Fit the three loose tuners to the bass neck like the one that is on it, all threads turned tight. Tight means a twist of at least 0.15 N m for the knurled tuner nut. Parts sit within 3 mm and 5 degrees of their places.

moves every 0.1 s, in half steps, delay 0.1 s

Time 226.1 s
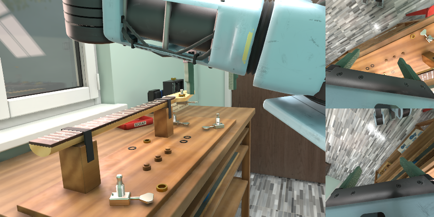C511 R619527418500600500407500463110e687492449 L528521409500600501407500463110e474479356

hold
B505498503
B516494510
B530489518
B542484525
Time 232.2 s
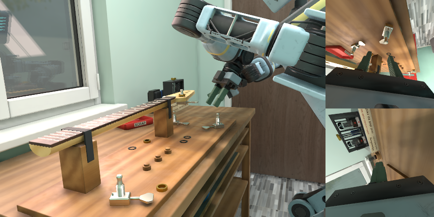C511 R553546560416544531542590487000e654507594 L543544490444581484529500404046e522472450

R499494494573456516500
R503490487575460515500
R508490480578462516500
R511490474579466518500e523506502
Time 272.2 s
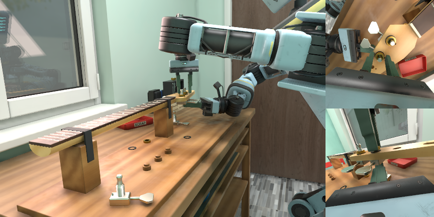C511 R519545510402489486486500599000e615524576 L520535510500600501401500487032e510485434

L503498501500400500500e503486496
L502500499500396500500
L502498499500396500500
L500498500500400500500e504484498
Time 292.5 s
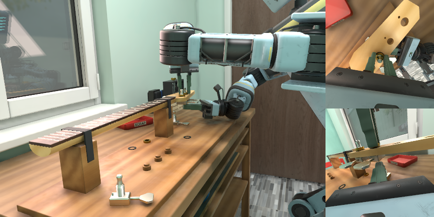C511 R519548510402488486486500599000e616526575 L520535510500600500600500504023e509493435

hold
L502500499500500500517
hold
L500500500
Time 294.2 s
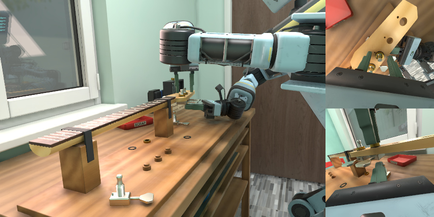C511 R521548511402488486486500599000e617526576 L520533510500600500600500503046e510492435

R591496523 L525448451500478500500e494470462
R589492533 L514476426500472500500
R585488551 L492500401499468498500
R577482562e598470542 L472516388499466498500
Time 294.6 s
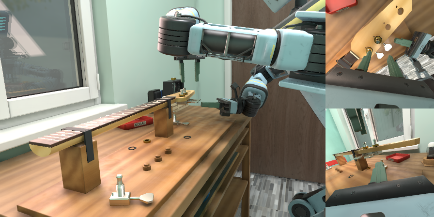C511 R540547516402488486486500599000e631525584 L525523500499600501598501519046e508486427

R558486551e578470530 L462526382499466498500
R533490530 L464528381499468498500
R514496513 L462526382500468500500e512520375
L462526382500466500500e523518374
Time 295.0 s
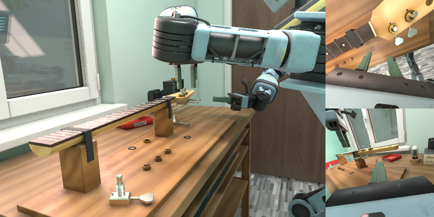C511 R553544526402488486486500599000e648520591 L518527475500600501590500543046e506490401

L463526384499466498500e534518382
L463526384497468499500
L463524384498468501500
L466524385500468500500
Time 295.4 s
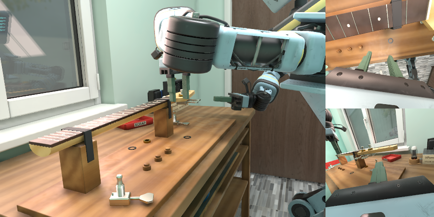C511 R553544526402487486486500599000e649520591 L510533449500600501576499564046e513495374

L465526383499468498500
L463526384497468499500
L463524384498466501500
L463524384500466500500
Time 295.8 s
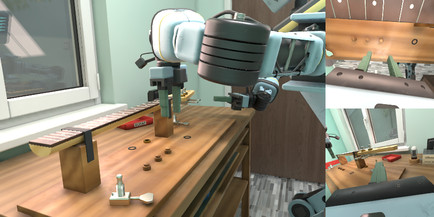C511 R553544527402487486486500599000e649520591 L502538424500600501558499581046e527499352

L464524386500468500500
L463526384498468501500
L463526384498468501500e555508463
L463524384500468500500e550508470
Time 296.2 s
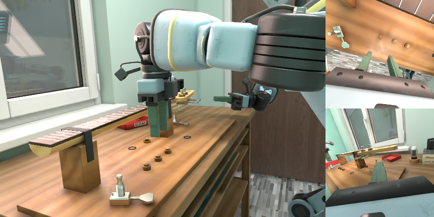C511 R553544527402487486486500599000e649520591 L494544398500600501536499593046e543500339

L463524384500466500500e542506476
L467524391498468501500e532502484
L476518418498476501500e520504490
L485510449498486501500
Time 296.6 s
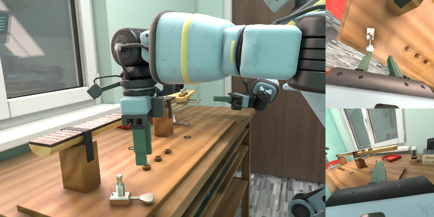C511 R553544526402487486486500599000e649519591 L486549373500600501511499599046e552501334

L492504475
L496502493500498500500
hold
hold
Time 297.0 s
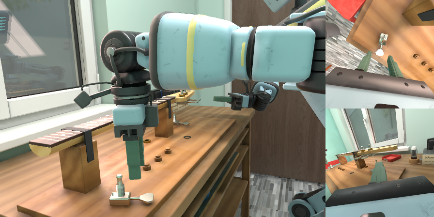C511 R553544527402487486486500599000e649519591 L484551365500600501505499600046e554502333

hold
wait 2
L499500503
hold
hold
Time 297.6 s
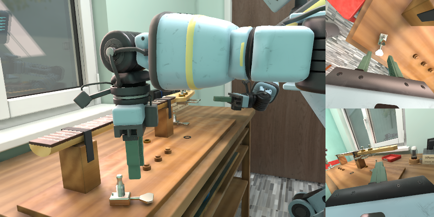C511 R553544527402487486486500599000e649519591 L484551366500600501505499600046e553502333

hold
L507518501
L513538503498500501500
L517560503
L519570502
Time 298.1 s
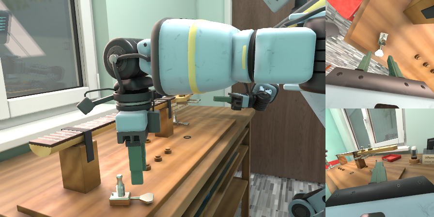C511 R553544527402487486486500599000e649519591 L485555366500600501505499600046e554502333

L513552500501500502500
L504526500
L501510502
hold
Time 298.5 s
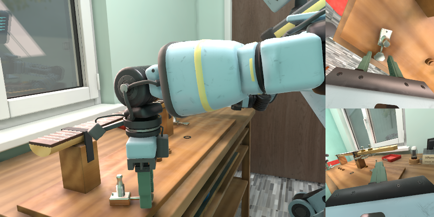C511 R553544526402487486486500599000e649519591 L488566366499600501505499600046e556501332

hold
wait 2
L500500500500500500460
L500500500500500500460
L500500500500500500462
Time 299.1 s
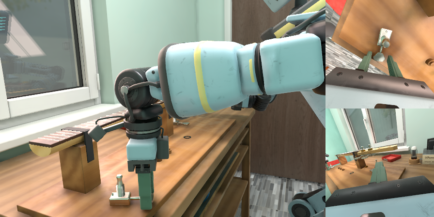C511 R553544527402487486486500599000e649519591 L488566367499600501505499600037e556501332

hold
hold
hold
L500488500
L501476502
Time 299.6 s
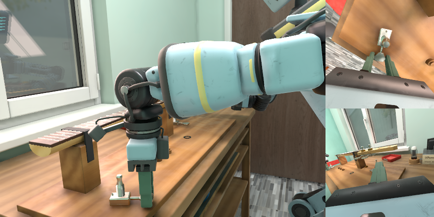C511 R553544527402487486486500599000e649519591 L488566367499600501505499600031e556501332

L507456514500502500500e502508499
L517444534500504500500e502508499
L534460566500504500500
L547484593500506500500
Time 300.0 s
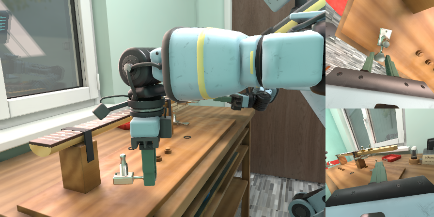C511 R553544527402487486486500599000e649519591 L490556372498600501506499600031e557502332

L555498604499506498500
L557498608502506499500e466502517
L556500606502506499500e459504521
L556500606e446502530
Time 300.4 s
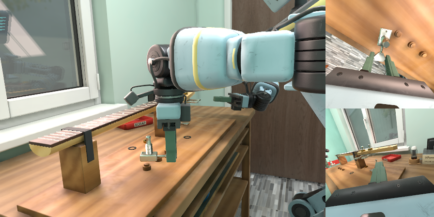C511 R553544527402487486486500599000e649520591 L503556395499600500511500599031e552501334

L556500606502504499500
L555500607502506499500
L556498609500506500500
L556498606500506500500
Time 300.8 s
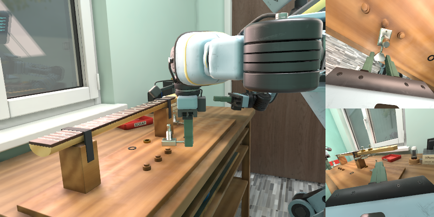C511 R553544526402487486486500599000e649520591 L515556418499600501515500599031e538501342

L555500604501506497500e415496588
L555500604501506497500e418496603
L556498606e422496621
L557500608500504500500e430496630
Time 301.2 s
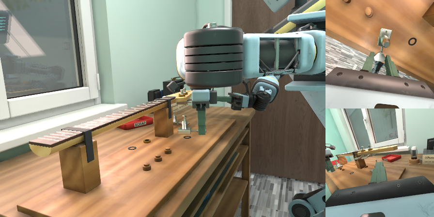C511 R553544526402487486486500599000e649519591 L528555442500600500519500598031e519501362

L555500607500506500500e443496639
L556498609503506501500e457498639
L557498608503506501500e473500644
L556498606502506499500e488498643
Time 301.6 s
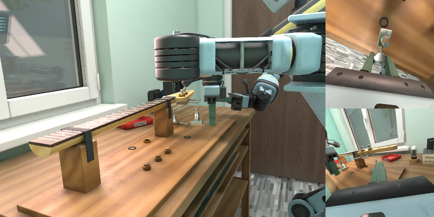C511 R553544527402487486486500599000e649520591 L540555465499600501523500597031e506500392

L556500606500506500500e499500640
L556500606500506500500e514500637
L556500606502506499500e525500629
L554500605502506499500e531500617
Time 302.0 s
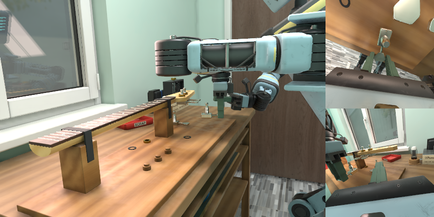C511 R553544527402487486486500599000e649519591 L553555489500600500527500596031e506500424

L533500600503506501500e534500597
L504500592
L458502576502504499500
L419504557500506500500
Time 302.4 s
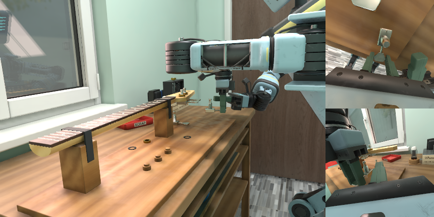C511 R553544527402487486486500599000e649519591 L558555510500600500531500595031e513500445

L408502540
L422500527
L447500516e496494493
L468500507
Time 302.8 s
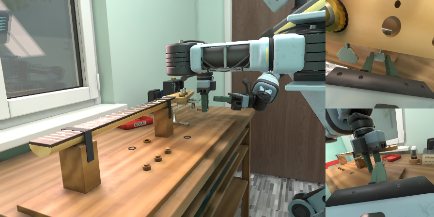C511 R553544527402487486486500599000e649519591 L540556518500600500533500595031e514501446

L486500503
L494498501
hold
hold
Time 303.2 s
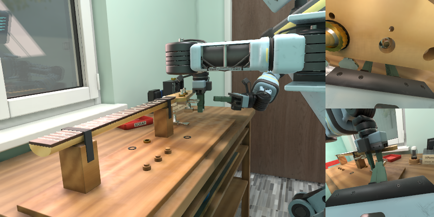C511 R553544527402487486486500599000e649520591 L538556519500600500533500594031e513501446

hold
hold
hold
L502500499
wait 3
L495496498
L492490497503500501500
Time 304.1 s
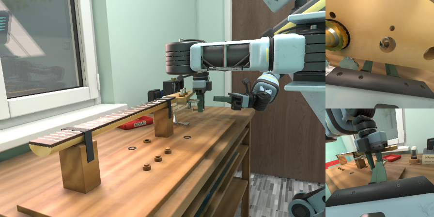C511 R553544527402487486486500599000e649520591 L538556519500600500533500594031e513501446

L492480497
L495474498
L498476501
L500484500
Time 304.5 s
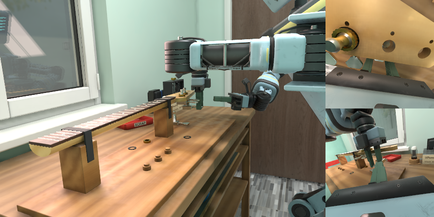C511 R553544526402487486486500599000e649520591 L536552518500600502533499594031e513499444

L500490500
hold
hold
hold
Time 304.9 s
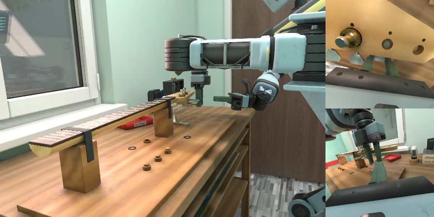C511 R553544527402487486486500599000e649520591 L536550518500600502533499594031e513498444

hold
L498500501502500508500
L496500502506500515500
L496498502506500515500
L496496502503500510500
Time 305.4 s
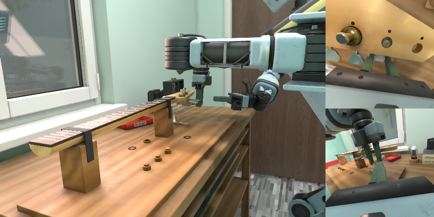C511 R553544527402487486486500599000e649520591 L536550518493600504533499594031e513497444

L498496501
L498496501499500498500
L500494500497500495500
L502492499496500493500
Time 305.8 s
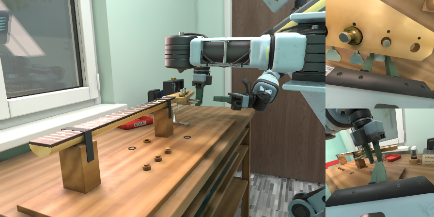C511 R553544527402487486486500599000e649520591 L535549519491600504533499594031e513496445

L504490498497500490500
L504490498496500488500
L502494499498500492500
hold
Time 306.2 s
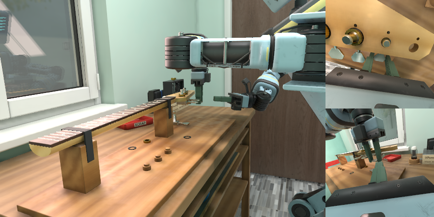C511 R553544527402487486486500599000e649520591 L536547518499600501533499594031e513496445

hold
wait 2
L500490500
R496500500 L500482500501500502500
R481508498 L500482500
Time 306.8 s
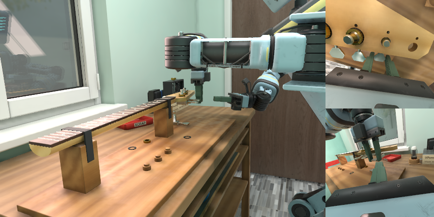C511 R553544527402487486486500599000e649520591 L536546518499600502533499594031e513496444

R461516495 L499486498
R441516490 Le500490500
R427514488e434506480 L498496501
R422508488 L500498500
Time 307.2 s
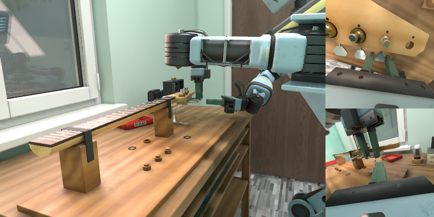C511 R543547525402487486486500599000e641522589 L536543518498600502533499594031e513494444

R424500487
R434502489
R444500492
R459498494
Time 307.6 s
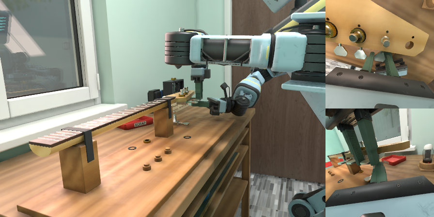C511 R527547523402487486486500599000e628523584 L536543518498600502533499594031e513493444

R476494497
R488490499e487486497
R497488499
R500488500
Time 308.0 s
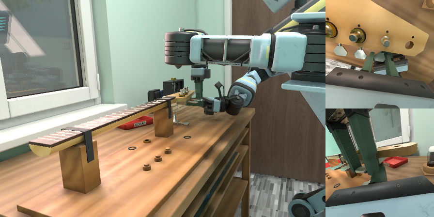C511 R522546522402487486486500599000e624522582 L536543518498600502533499594031e513493444

R500490500
R500490500
hold
hold
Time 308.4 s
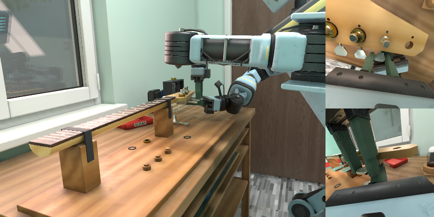C511 R522545522402489486486500599000e623520582 L536543518498600502533499594031e513493444

L500502500500500500510
L500502500500500500506
R500492500
hold
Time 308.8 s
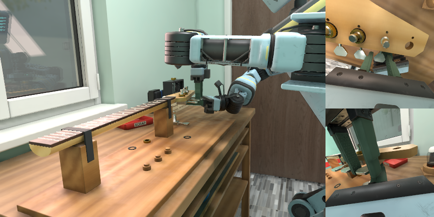C511 R522545522402489486486500599000e623520582 L536543518498600501533499594037e513493445

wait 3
L502500499
hold
hold
L504488498500500500503
L503476496
L499452489500496500500
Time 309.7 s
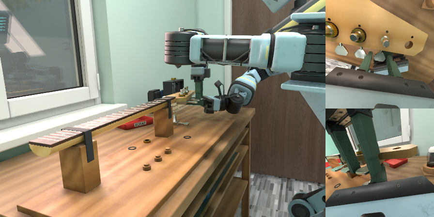C511 R522545522402489486486500599000e624520582 L536542518499600501533499594040e513493444

L494438476499490498500
L485460440498486496500
L477494406499486498500
L471514387499484498500e467508387
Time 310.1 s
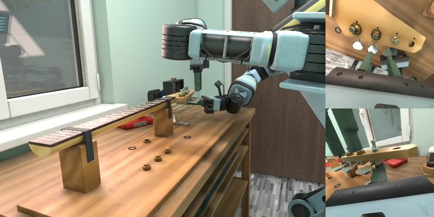C511 R522545522402489486486500599000e623520582 L533533509500600501525499597040e511489439

L471518382500484500500
L470520380500484500500
L471522382500484500500
L471528387499484503500
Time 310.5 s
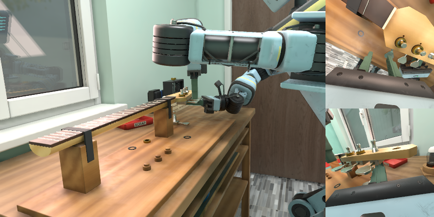C511 R522545522402489486486500599000e624520582 L527537483500600502513498599040e505492413

L476538400498484510500e511516398
L484568434499484525500e509520444
L493588470499486537500e501526493
L501572493498490532500
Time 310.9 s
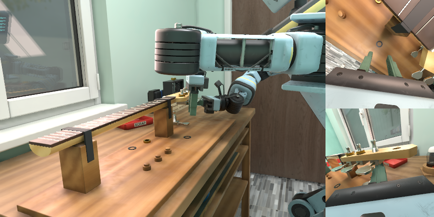C511 R522545522402489486486500599000e624520582 L522549465486599501501499600040e507497392

L502544499500494522500
L502520499501498511500
hold
hold
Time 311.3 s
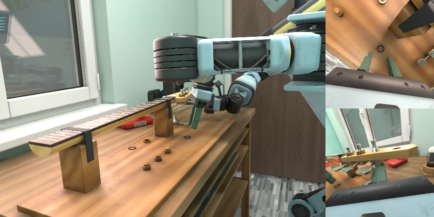C511 R522545522402489486486500599000e624520582 L522558465473596500497499600040e506501395

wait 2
L491510500
L481522498499500503500
L474534498
L472542498
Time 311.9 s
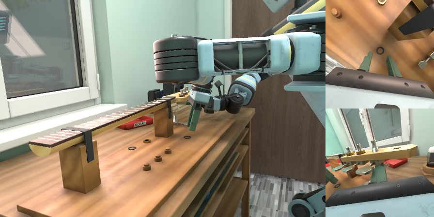C511 R522545522402489486486500599000e624520582 L520560465472596500497499600040e506502394

L481534498
L493518499
hold
hold
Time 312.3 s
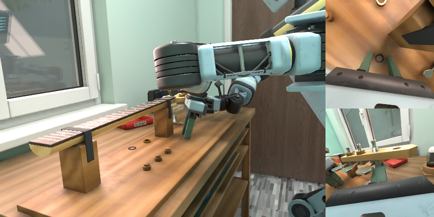C511 R522545522402489486486500599000e624520582 L516566465472596500497500600040e506505393

hold
hold
hold
L497506499500500500481
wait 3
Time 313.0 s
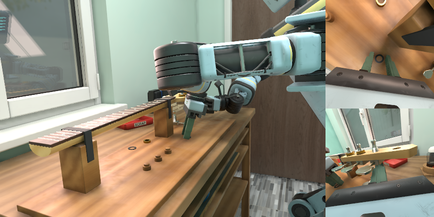C511 R522545522402489486486500599000e624520582 L515566465472596500497500600026e506505393

L502506499
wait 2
L502502499
L504496498500498500500
L506490499502494499500
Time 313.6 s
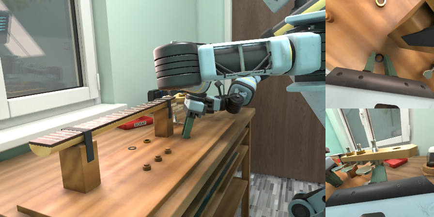C511 R522545522402489486486500599000e624520582 L515566465472596500497500600025e506505393

L512478501504488498500
L526446502504468495500
L541416506506448490500e495462525
L546410524506438490500e493458553
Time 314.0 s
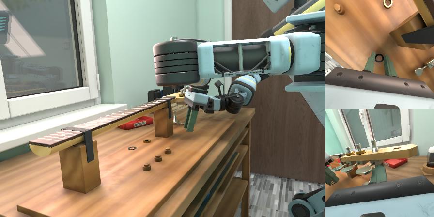C511 R522545522402489486486500599000e624520582 L519558466475597498479497598025e506503394

L543416550504432491500e492456576
L538426575502430490500e497454600
Re500500500 L535434590502430490500e508440608
L535440595501432493500e518440605
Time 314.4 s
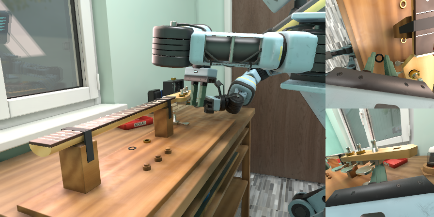C511 R522545522402489486486500599000e624520582 L528540478486599491434497575025e505493410

L536440596498430496500e530430602
L534440597496430497500e538438602
L531442596496430497500e544456599
L517452590495432498500e545470587
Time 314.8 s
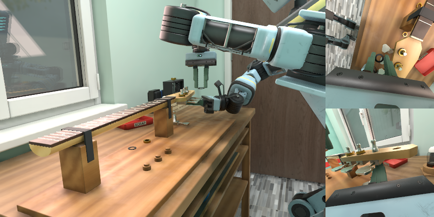C511 R522545522402489486486500599000e623520582 L536527500496599483405502530025e512479433

L497470582491434500500
L463500568492434502500
L436524551490438503500
L438528532492454502500
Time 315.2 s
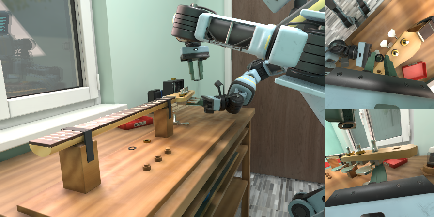C511 R522545522402489486486500599000e623520582 L532523516507597477402502480025e521476451

L460520518495474503500
L481510507499488503500
hold
hold
